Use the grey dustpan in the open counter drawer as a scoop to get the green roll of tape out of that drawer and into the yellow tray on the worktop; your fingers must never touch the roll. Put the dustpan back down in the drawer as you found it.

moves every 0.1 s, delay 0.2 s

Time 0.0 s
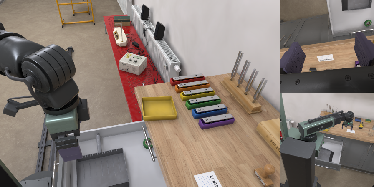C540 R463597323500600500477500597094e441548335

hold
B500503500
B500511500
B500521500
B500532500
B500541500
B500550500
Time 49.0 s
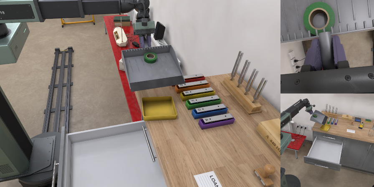C540 R509615470510591460403500476022e478570490

R492501533
R491499534
R497500511
hold
R500500500
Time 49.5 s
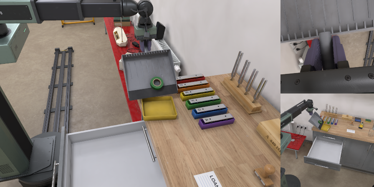C540 R508619474503600491403500476022e482570477

hold
hold
hold
hold
hold
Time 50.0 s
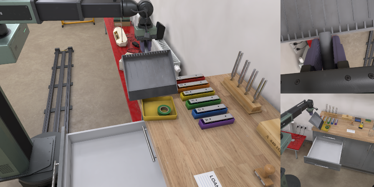C540 R508619473503600491403500476022e482570477

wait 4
R496499503495500499500
R491498505490500498500
R486496504486499497500
R483494500484500496500
R480492493483500495500
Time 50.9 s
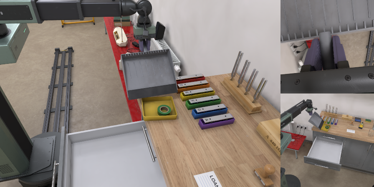C540 R507618475504599484403500476022e480570481

R476490486483500495500
R471487475482500496500
R469485467482500496500
R468485462484500496500
R467486459486500497500
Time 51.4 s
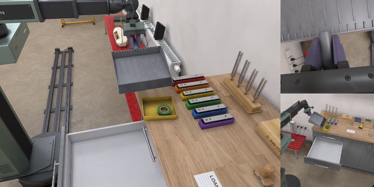C540 R495613468512588454403500476022e464570488

R467488457488501498500
R468489457490501498500
R470489455491500498500
R470490455492500498500
R469492455494501499500
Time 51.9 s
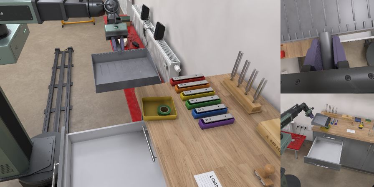C540 R477607446516574434403500476022e444571477

R469493456495501499500
R471493455495500499500
R471495456
R472497461498501500500
R476497466498501500500
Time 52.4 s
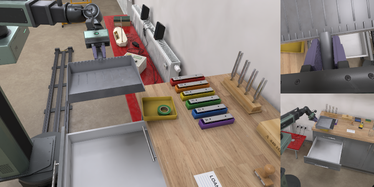C540 R461603422519566427403500475022e427571460

R482497473
R487498480
R493498490
R497498497
hold
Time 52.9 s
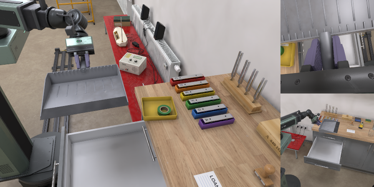C540 R450602405519565426403500476022e416571448

R500499500
hold
R500500500
R500503500
R500507500e500508500
R500511500e500511500
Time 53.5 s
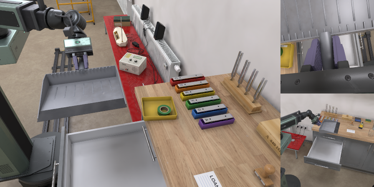C540 R449603404518565426403500476022e416571447

R500514500e500514500
R500517500e500517500
R500520500e500520500
R500523500e500522500
R500525500e500522499
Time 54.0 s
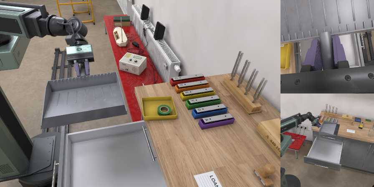C540 R449611404518565426403500476022e416578447

R500526500498500499500e500522499
R500525500e500522500
R500524500e500522500
R500525500e500522500
R500525500e500522500
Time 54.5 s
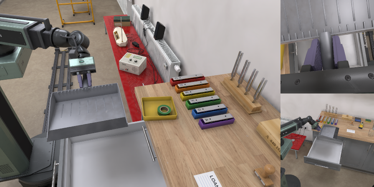C540 R449625404518566427403500476022e416593447

R500524500e500522501
R500525500e500522500
R500526501e500522500
R500525500e500522500
R500523500e500522501
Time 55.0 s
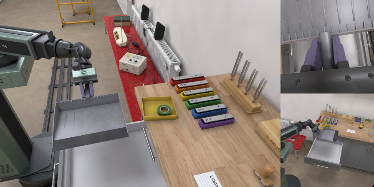C540 R449638404518566427403500476022e416605446

R500524500e500522501
R500525500e500522500
R500525500e500522500
R499525500e500522500
R499524501e499522501
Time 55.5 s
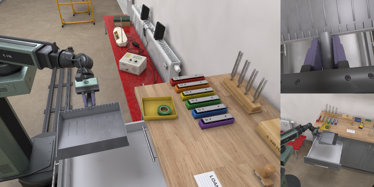C540 R449650404518566427403500476022e416618446

R500524500e500522501
R500524500e500522500
R500525500e500522500
R500524500e500522500
R500525500e500522500
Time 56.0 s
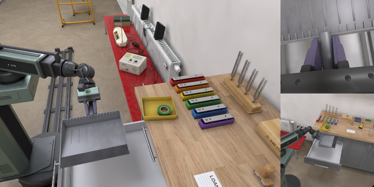C540 R449661404518566427403500476022e416628446

R500525500e500522500
R500525500e500522500
R500524500e500522501
R500524501e500522501
R500525501e500522501
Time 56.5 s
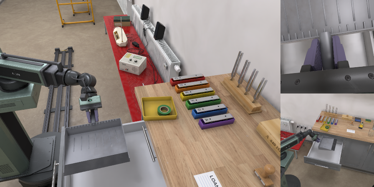C540 R449674404518566427403500476022e416640446

R500525500e500522500
R500524500e500522500
R500524500e500522500
R500524500e500522500
R500522500e499522501
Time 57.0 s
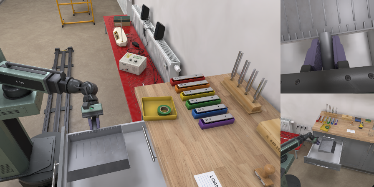C540 R449686404518566427403500476022e416653447

R499519500e499522502
R499515500e499518502
R500511500e500512501
R500506500e501507500
R500503500
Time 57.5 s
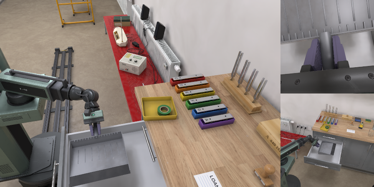C540 R449697404519564426403500476022e416665447

hold
hold
R500498501
hold
hold
R500500500
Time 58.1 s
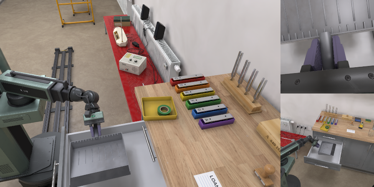C540 R449698404519564426403500476022e416667447

R500505500e500505500
R500513500e500513500
R500520500e500520500
R500526500e500522499
R500528500e501522498
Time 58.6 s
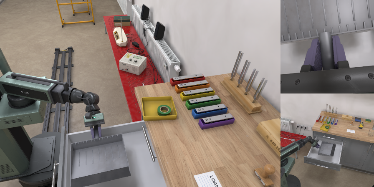C540 R449703404519565426403500476022e416670447

R500526500e500522499
R500525500e500522500
R500525500e500522500
R500524500e500522500
R499522500e499522501
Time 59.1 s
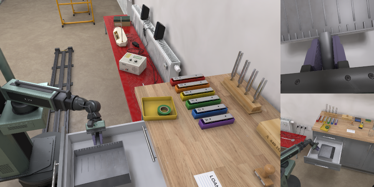C540 R449716404518566427403500476022e416683446

R499517500e499521502
R500509500e500512502
hold
hold
hold
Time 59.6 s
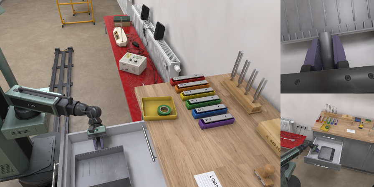C540 R449725404519564426403500476022e416693447

hold
R499506502504500501500
R499511503508500502500
R500512503509500502500
R500510503508500502500
R499506501505500502500
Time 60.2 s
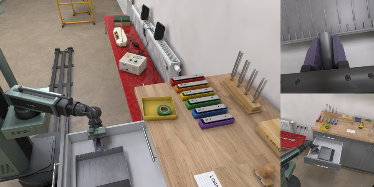C540 R449727405517570431403500476022e416693446

R499504500503500501500
R500502500502500500500
R500501501501501500500
hold
R499500500
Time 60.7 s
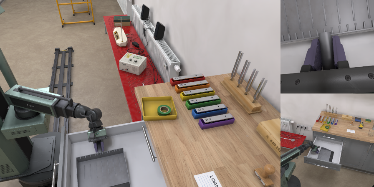C540 R449731405515578440403500476022e417693443

R499499499
hold
R501500500501500500520
hold
hold
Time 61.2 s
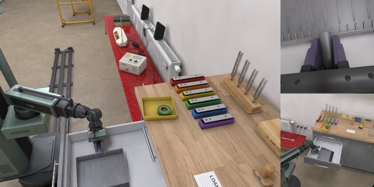C540 R449731405515578440403500476022e418693442

hold
hold
hold
R500500500499500500515
R500496499495500499500
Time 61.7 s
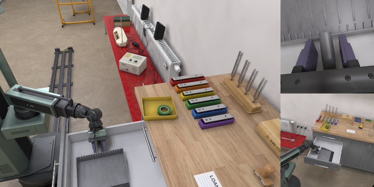C540 R449731406515579440403500476042e418693442

R500491499492500498515
R500485499488500497500
R501481498485500496515
R501480498485500496500
R501481498486500497500
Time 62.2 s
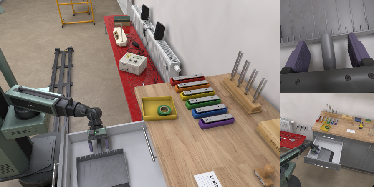C540 R449728405517571432403500477071e417693446

R500488499491500498500
hold
R500499500
hold
hold
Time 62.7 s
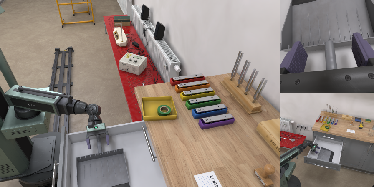C540 R449721404520556420403500477085e415693450

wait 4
R499498500
R499494500e499494500
R500487500e500487500
R501481500e500481500
R500476500e500479501
R500471500e499478502
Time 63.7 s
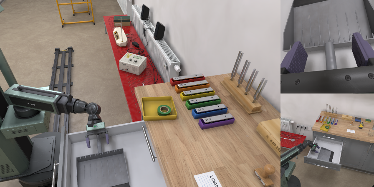C540 R449718404520556419403500476085e415690450

R500472500e499478501
R500473500e499478501
R500475500e499478500
R500475500e499478500
R500474500e499478500
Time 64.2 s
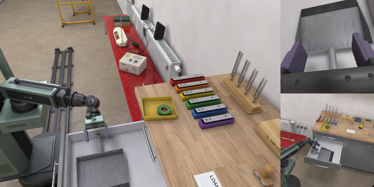C540 R449704404520554418403500476085e415678450

R500474500e499478500
R500476500e500478500
R500475500e500478500
R500475500e500478500
R500478500e500478499
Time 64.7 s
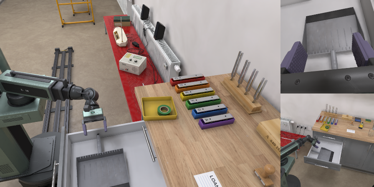C540 R449692404520554418403500476085e415665450

R500485500e500482498
R500492500e500491499
hold
hold
hold
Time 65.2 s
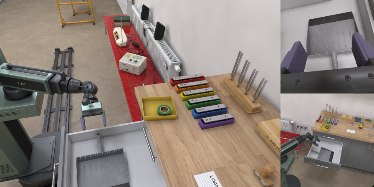C540 R449683404520556419403500476085e415655450

hold
hold
hold
hold
hold
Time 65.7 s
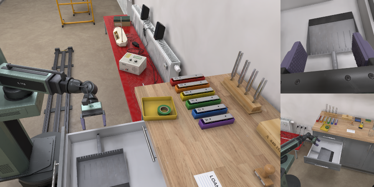C540 R449683404520556419403500476085e415656450

hold
hold
hold
hold
hold
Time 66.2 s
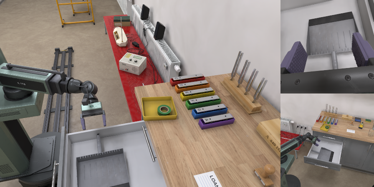C540 R449683404520556419403500476085e415656450

done
